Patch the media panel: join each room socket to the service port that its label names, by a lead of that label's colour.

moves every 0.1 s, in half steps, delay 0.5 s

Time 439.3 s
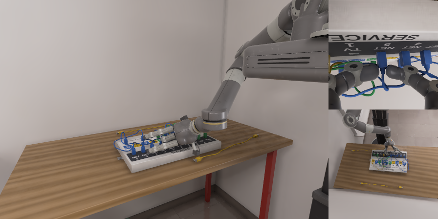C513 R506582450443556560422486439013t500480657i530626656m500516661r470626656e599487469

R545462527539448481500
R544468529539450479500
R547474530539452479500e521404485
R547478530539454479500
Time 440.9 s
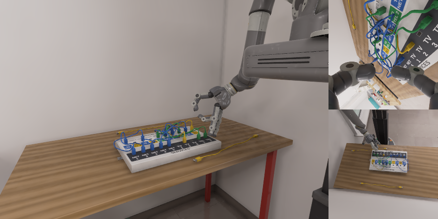C513 R544555469428567516554569452022t500476658i530625657m500522660r470625657e608411458

R544496522530456463500
R540498520529456461500
R537498517527456460500
R540498517525456459500
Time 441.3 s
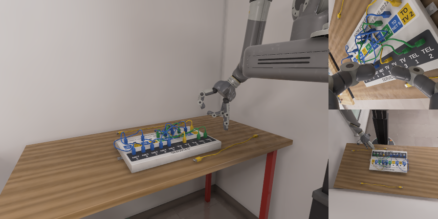C513 R554554474439578513578562488022t500476658i530625657m500522660r470625657e604401452

R540500517522456456500
R540502517521456457500
R538502514516458461500
R537504513513464463500e431502484
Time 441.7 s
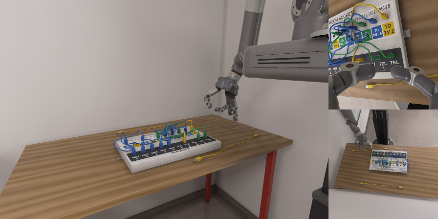C513 R564553479459590515589536529022t500476658i530625657m500522660r470625657e596394446

R538504514511464464500e418510483
R540506513508462464500e403520480
R541506515507460462500e392532475
R549508516506458458500e381546474
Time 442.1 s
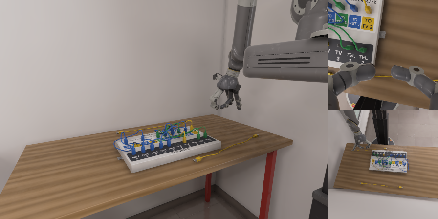C513 R574553483482596520579502562022t500476658i530625657m500522660r470625657e584392441

R556510518505454456500e370566472
R560514518505452456500e366588470
R563516518503452458500e369608468
R562518516501456462500e382622468
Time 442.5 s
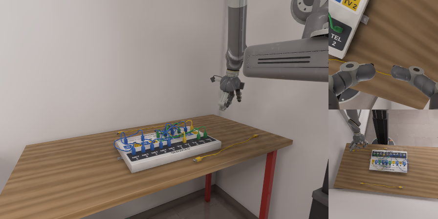C513 R583554486501597525555479581022t500476658i530625657m500522660r470625657e565395437

R560520513501458464500e399632471
R560524510501460467500e415640473
R562530509497462470500e435650479
R562534509496462471500e451652481
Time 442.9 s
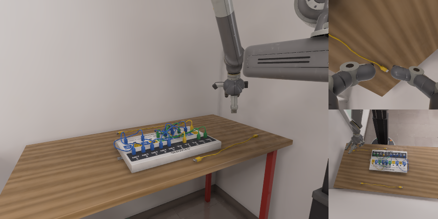C513 R598557491523592533508465593022t500476658i530625657m500522660r470625657e539412432

R559544506494464472500e471654484
R554558502494464475500e486654485
R550566500492466479500e502644489
R542574499491476484500
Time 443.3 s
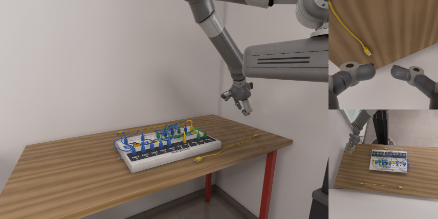C513 R610561494532586539475468591022t500476658i530625657m500522660r470625657e522441428

R528584497493488490500
R515570496495496496500
R506546498
R502524499
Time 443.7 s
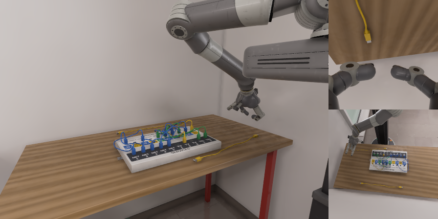C513 R622571495537582544445481581022t500476658i530625657m500522660r470625657e519472425

hold
hold
R500500500
hold
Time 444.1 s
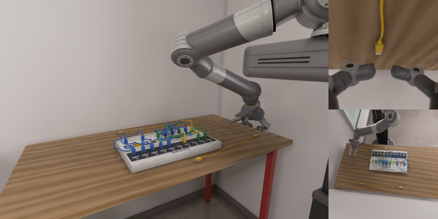C513 R627587495538582543437489577022t500476658i530625657m500522660r470625657e522488425

R501508502
R500516503500502500500
R500522503
R500524503e508508507
R501524502e508508507
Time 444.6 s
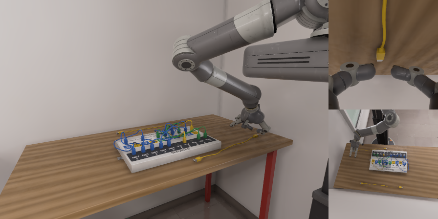C513 R627589495538582543437488577022t500476658i530625657m500522660r470625657e522489424

R500522500e506512501
R500520500e503514498
R500518500e503514498
R500510500e503510498
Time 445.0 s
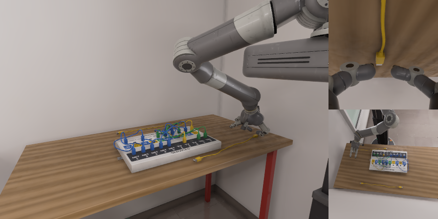C513 R627593495539582543438488578022t500476658i530625657m500522660r470625657e523491425

Re500504497
hold
hold
R500502500t500499501
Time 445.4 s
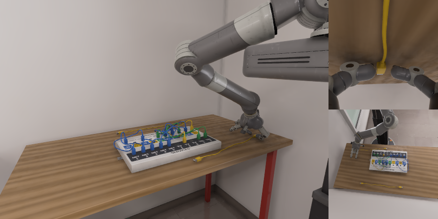C513 R627598496539582543438488578022t500476658i530625657m500522660r470625657e524493425

R501498502
R503490500
R502480499t500498501
R500470500t500499500
R498464501
R500470500
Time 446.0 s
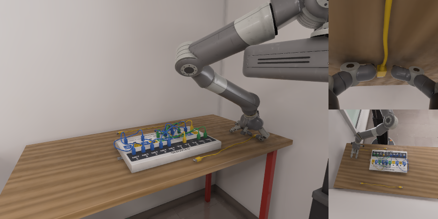C513 R628598495539582543438489578022t500477657i530625657m500522660r470625657e525494425

R500480500t500501500
R502490499
hold
hold
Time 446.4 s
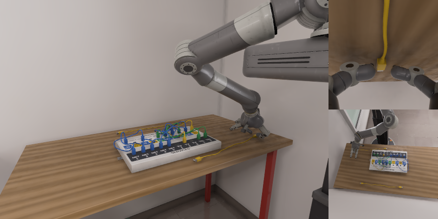C513 R628592495538582543438488578023t500476658i530625657m500522660r470625657e523490425

R498510501
R497520500
R499524498
R500522500
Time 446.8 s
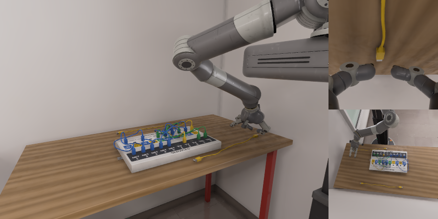C513 R628589495538582543438488578022t500476658i530625657m500522660r470625657e523488425

R500522500e506508505
R499522498e505508504
R500520500e503514498
R500516500
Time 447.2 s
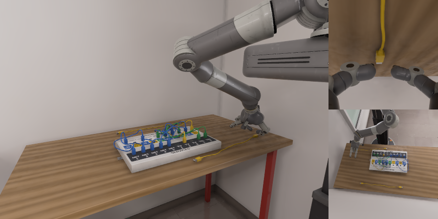C513 R627592495538582543438488578022t500477658i530625657m500522660r470625657e523491425

hold
hold
R500502500t500499501
R500498500
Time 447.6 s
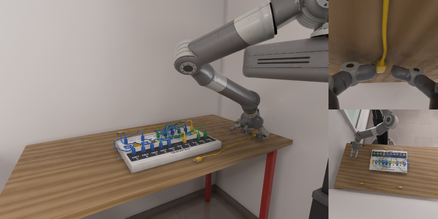C513 R627597495539582543438488578022t500477658i530625657m500522660r470625657e524493425

R502490499t500498501
R503480500t500498501
R501468502t500499500
R500464500
R500470500
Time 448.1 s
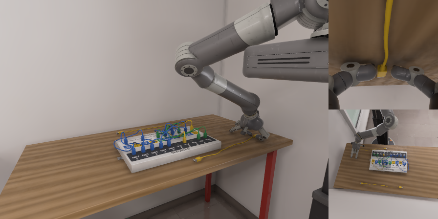C513 R628598495539582543438489578021t500477657i530625657m500522660r470625657e524494425

R500480500
hold
R500498500
hold
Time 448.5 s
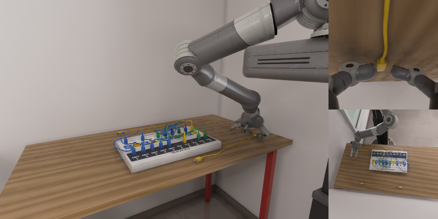C513 R628593495538582543438488577023t500476658i530625657m500522660r470625657e523490425

hold
R498510501
R496520501e504506502
R497524500
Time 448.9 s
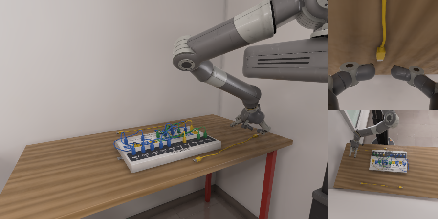C513 R628589495538582543438488578023t500476658i530625657m500522660r470625657e522489425

R499522498
R499522498
R500522500
R500520500
R500516500
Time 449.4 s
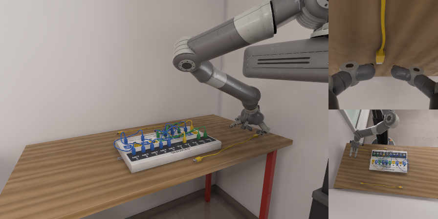C513 R627592495539582543438488578023t500476658i530625657m500522660r470625657e523490425

R500508500
hold
Rt500500501
hold
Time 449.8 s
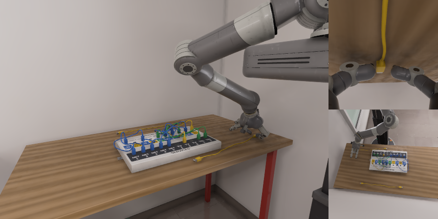C513 R627597495539582543438488578023t500476658i530625657m500522660r470625657e524494424

hold
R500502500
R501498502t500499502
R501490502
R500480500
R500468500
R500464500t500500499e494468509
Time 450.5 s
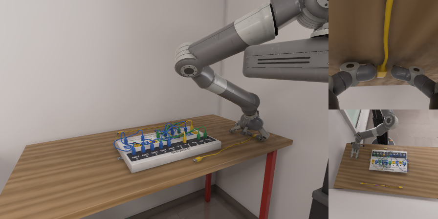C513 R627598495539582543438489578022t500477657i530625657m500522660r470625657e524494424

R502470499e494470509
R500480500e498480507
Re498494501
hold
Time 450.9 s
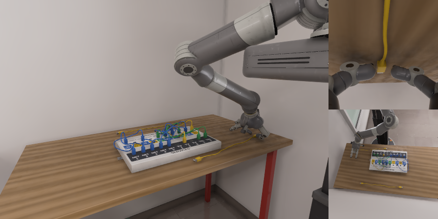C513 R627594495538582543438488577023t500476659i530625657m500522660r470625657e523492424

R501500502
hold
R500502500
R500510500
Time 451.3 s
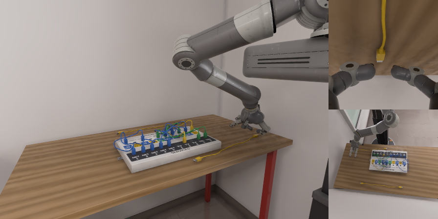C513 R627589495538582543438488578023t500476658i530625657m500522660r470625657e522487426

R500518503
R500522503
R501522502
R500522500
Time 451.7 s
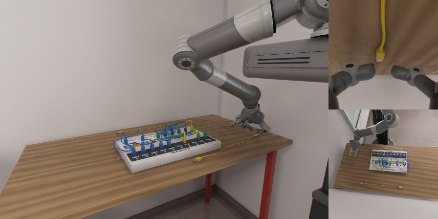C513 R627589495538582543438488578023t500476658i530625657m500522660r470625657e522488426

R500522500
R500520500
R500516500
R500508500
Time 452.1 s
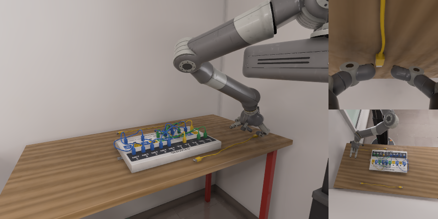C513 R628594496539582543438488578023t500476658i530625657m500522660r470625657e523491425

hold
hold
R500500500
R500496500t500500501
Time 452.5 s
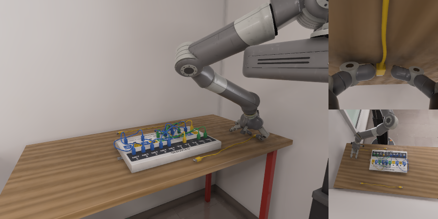C513 R628598496539582543438488578022t500476657i530625657m500522660r470625657e524494425

R503490500
R503480500t500500501
R500470500e494470509
R498464501e493464510
R500470500e495474506
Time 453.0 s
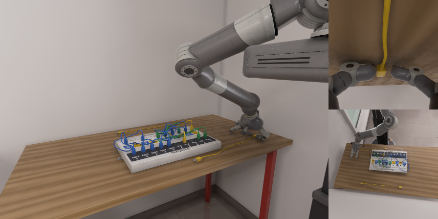C513 R628598496539582543438489578022t500476657i530625657m500522660r470625657e524494425

R500480500e497486502
Re498492501
R500496500
R500500500
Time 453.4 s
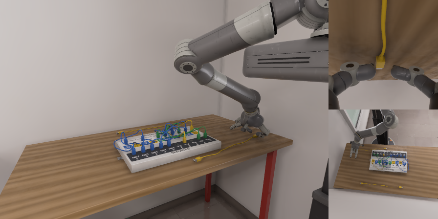C513 R628591496538582543438488578022t500476658i530625657m500522660r470625657e523489426

hold
R500502500
R499510498
R498518497
